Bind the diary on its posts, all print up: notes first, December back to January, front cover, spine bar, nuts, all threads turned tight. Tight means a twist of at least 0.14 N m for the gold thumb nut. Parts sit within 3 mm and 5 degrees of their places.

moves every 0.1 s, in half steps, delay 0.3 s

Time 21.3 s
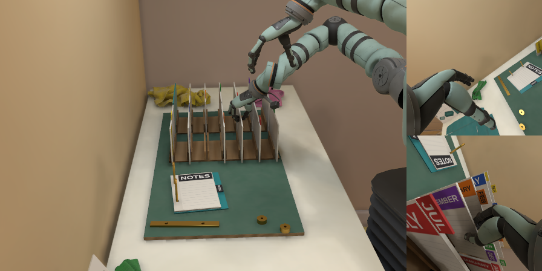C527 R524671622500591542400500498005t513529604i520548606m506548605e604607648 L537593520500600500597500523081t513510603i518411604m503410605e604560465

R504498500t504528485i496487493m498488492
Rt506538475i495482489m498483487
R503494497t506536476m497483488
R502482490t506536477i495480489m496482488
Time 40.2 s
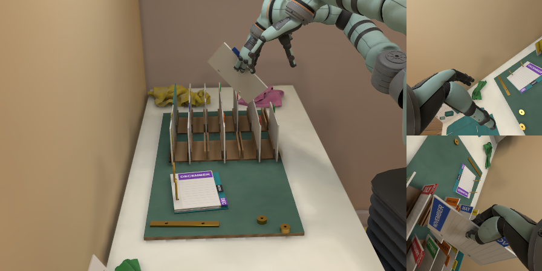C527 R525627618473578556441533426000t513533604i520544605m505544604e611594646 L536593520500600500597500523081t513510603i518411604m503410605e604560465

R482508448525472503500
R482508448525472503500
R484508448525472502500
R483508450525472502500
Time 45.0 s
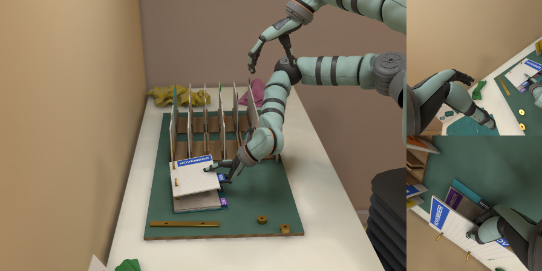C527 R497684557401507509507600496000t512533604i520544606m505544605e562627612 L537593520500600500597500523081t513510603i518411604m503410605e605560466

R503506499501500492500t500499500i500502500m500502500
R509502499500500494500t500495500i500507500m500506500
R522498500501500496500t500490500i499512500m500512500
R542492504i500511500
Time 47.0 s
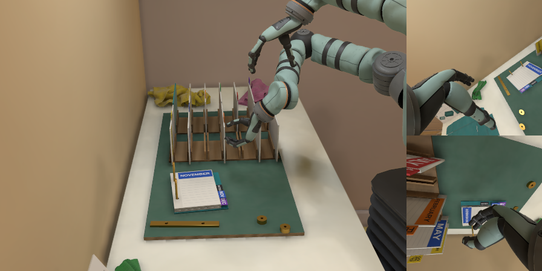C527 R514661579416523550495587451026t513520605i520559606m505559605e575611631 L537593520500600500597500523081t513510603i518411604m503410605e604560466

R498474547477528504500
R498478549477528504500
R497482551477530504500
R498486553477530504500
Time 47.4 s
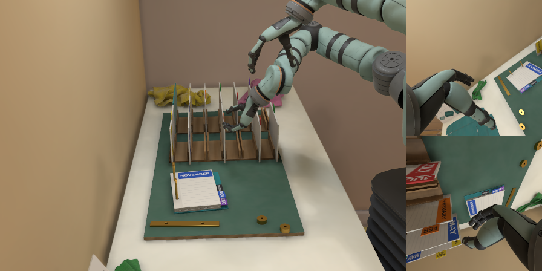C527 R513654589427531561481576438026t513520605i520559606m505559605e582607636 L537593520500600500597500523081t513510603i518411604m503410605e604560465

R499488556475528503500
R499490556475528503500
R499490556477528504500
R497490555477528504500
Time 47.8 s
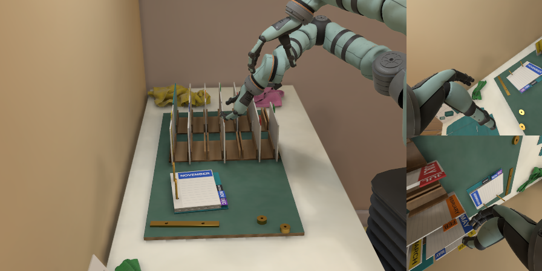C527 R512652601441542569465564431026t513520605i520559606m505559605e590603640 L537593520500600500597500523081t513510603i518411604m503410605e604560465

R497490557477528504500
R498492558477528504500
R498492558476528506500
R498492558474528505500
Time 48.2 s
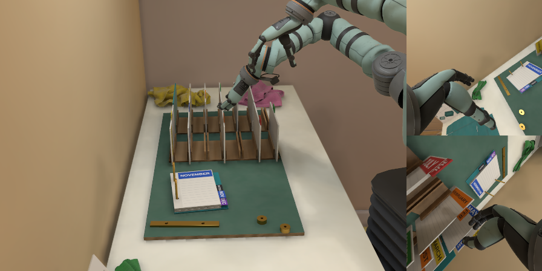C527 R512651614455554571449550430026t513520605i520559606m505559605e597600643 L537593520500600500597500523081t513510603i518411604m503410605e604560465

R498490558475528503500
R498490558477528504500
R498490558477528504500
R498492558477528504500
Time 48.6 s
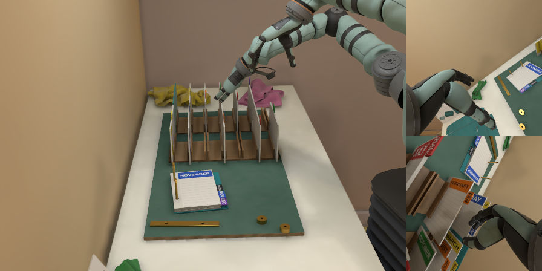C527 R511650627469567568433535435026t513520605i520559606m505559605e603598645 L537593520500600500597500523081t513510603i518411604m503410605e604560465

R498492558477528504500
R499490560477528504500
R499490560477528504500
R500494558477528504500
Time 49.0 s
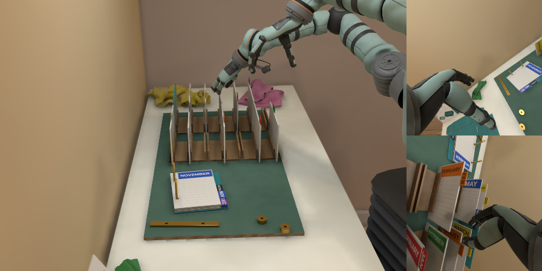C527 R510650641483579558417521447026t513520605i520559606m505559605e606596646 L537593520500600500597500523081t513510603i518411604m503410605e604560465

R498498558477528504500
R498500558477528504500
R499504556477528504500
R500510554476530506500
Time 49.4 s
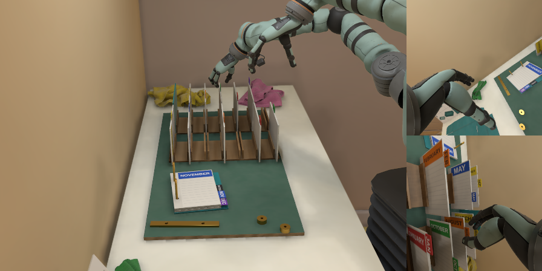C527 R510649653491588547408511461026t513520605i520559606m505559605e607596646 L537593520500600500597500523081t513510603i518411604m503410605e604560465

R501516552477528504500
R502520548479526504500
R502520544481524505500
R503516531486518503500
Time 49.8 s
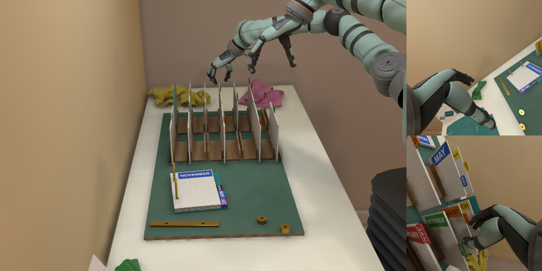C527 R509652665498595531402504481026t513520605i520559606m505559605e605598646 L537593520500600500597500523081t513510603i518411604m503410605e604560465

R501508518491512501500
R501500507
hold
hold
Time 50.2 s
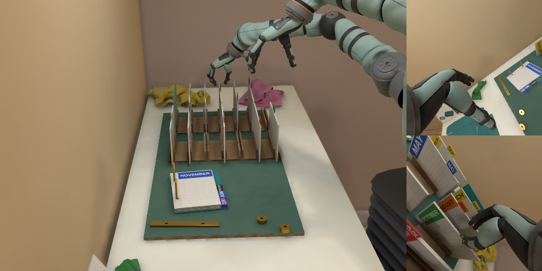C527 R509657673500598518400500496026t513520605i520559606m505559605e602601646 L537593520500600500597500523081t513510603i518411604m503410605e604560465

R503506499t500503500i500496500m500497500
R503518499t500505500i500493500m500495500
R503530499t500505500
R504540500t500505500i500493500m500495500
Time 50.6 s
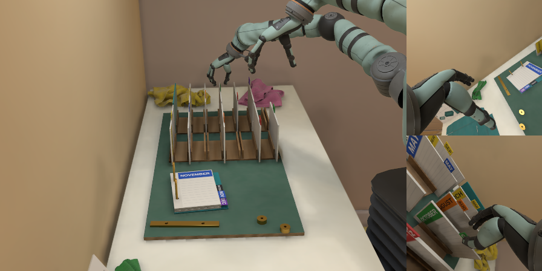C527 R509657674500598518400500498026t513520605i520559606m505559605e601602646 L537593520500600500597500523081t513510603i518411604m503410605e604560465

R504542501t500505500i500493500m500495500
R503540499t500504500i500493499m500495500
R503532499t500505500i500493499m500495500
R503520499t500505500i500494500m500495500
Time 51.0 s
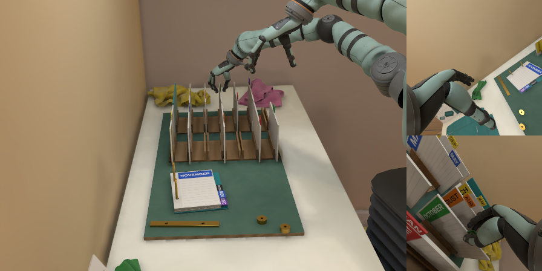C527 R509666674500598518400500498013t513526605i520551606m505553605e600604646 L537593520500600500597500523081t513510603i518411604m503410605e604560465

R503508497t499505500m500495500
Rt499500500i499500500m500495500
Rt501508497i498495498m500497498
R503498499t503523490i496487495m499492495
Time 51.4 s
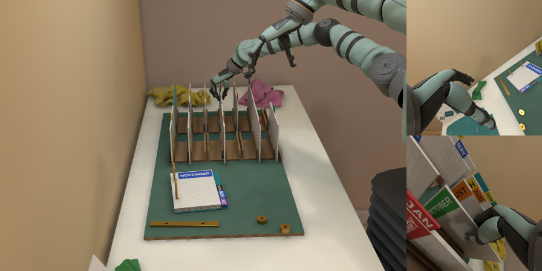C527 R509672675500598518400500498002t513530605i521544606m505547605e598607646 L537593520500600500597500523081t513510603i518411604m503410605e604560465

Rt505536480i495481491m499486491
R503494499t506538476i494478488m499484489
R503480499i493478488m499483489
R503460499
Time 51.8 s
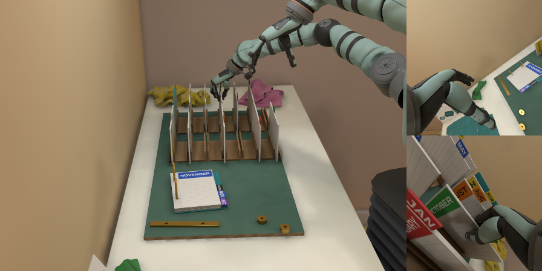C527 R509673675500598518400500498000t513533604i520544606m505544605e598607646 L537593520500600500597500523081t513510603i518411604m503410605e604560465

R503432497
R504408495
R503392497
R503386497
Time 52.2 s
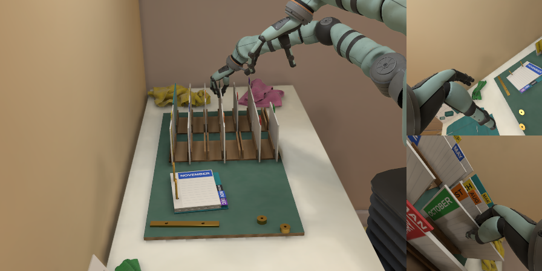C527 R509667675500598518400500498000t513533604i521543606m505544604e599605646 L536593520500600500597500523081t513510603i518411604m503410605e604560465

R502388494
R502394490504496501500
R500420468513486501500
R498450445521478502500
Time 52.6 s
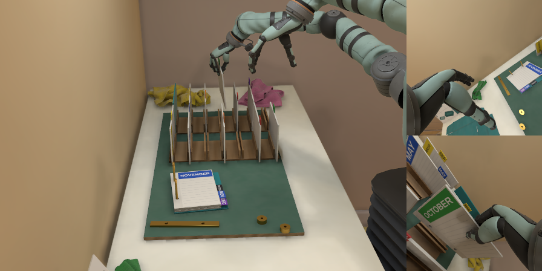C527 R509644674500598518400500498000t512533604i521543606m505544605e602600645 L537592520500600500597500523081t513510603i518411604m503410605e605560465

R498472435525474502500
R498484435525472502500
R496490436525472502500
R496492436525472502500
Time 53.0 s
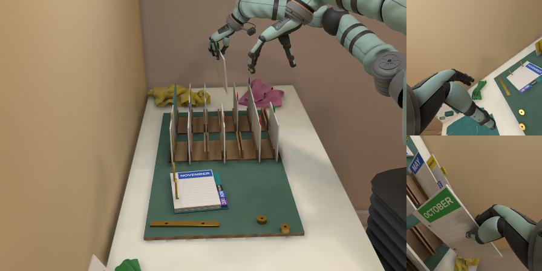C527 R508630667496596529401500486000t512533604i521543606m505544605e604597645 L536593520500600500597500523081t513510603i518411604m503410605e604560465

R498492436523472501500
R499492437523472501500
R499492437525472502500
R499492439525470502500
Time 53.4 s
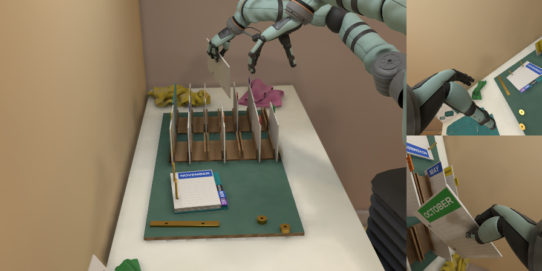C527 R507628653487588545406504466000t512534604i521543606m505544605e606595645 L537593520500600500597500523081t513510603i518411604m503410605e604560465

R498492441523472503500
R498492441523472503500
R500494442525472502500
R500496442525472502500
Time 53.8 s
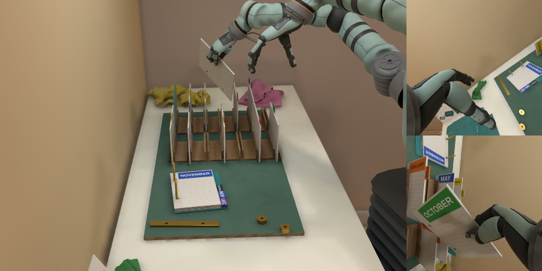C527 R505627640475578557416511447000t512534604i521543606m505544605e606595645 L537593520500600500597500523081t513510603i518411604m503410605e604560465

R498498441525472502500
R499500444525472502500
R501502444525472502500
R500506446525472502500
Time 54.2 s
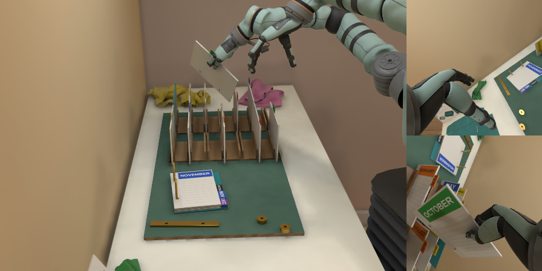C527 R504626628460566564428521434000t512534604i521543606m505544605e604596645 L537593520500600500597500523081t513510603i518411604m503410605e604560465

R498508445525472502500
R498510445525472502500e477508493
R499512448525472502500e480502492
R499514448525472502500e476506490
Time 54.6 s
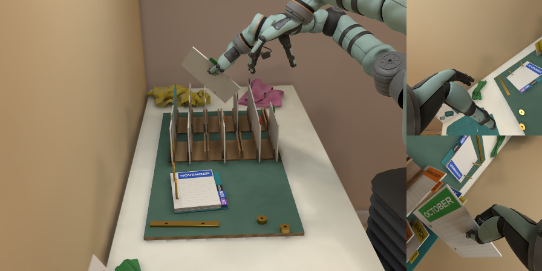C527 R503627616446552566443535426000t512534604i521543606m505544605e601597644 L537593520500600500597500523081t513510603i518411604m503410605e604560465

R501516451525472503500e477514493
R501518451525472503500e475518492
R500518452525472502500e474514490
R500518452525472502500t507536477i492478488
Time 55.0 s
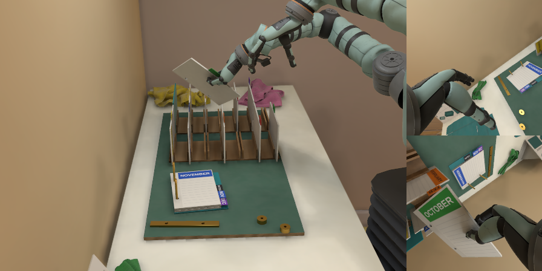C527 R502631605431539562459549423000t512534604i521543606m505544605e596599642 L537593520500600500597500523081t513510603i518411604m503410605e604560465

R499518454525472502500
R499518454525472502500
R501520455525472502500
R500520457525472502500
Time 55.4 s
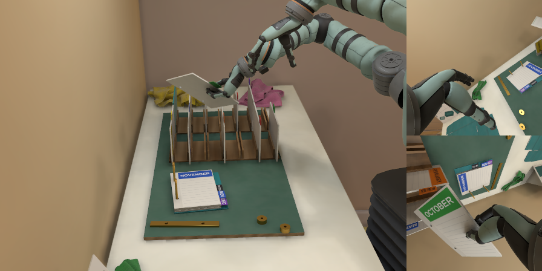C527 R501635594419527552474563427000t512533604i521543606m505544605e591602641 L537593520500600500597500523081t513510603i518411604m503410605e604560465

R499520459525472502500
R499520459525474502500
R499522459525472503500
R499524461525472503500
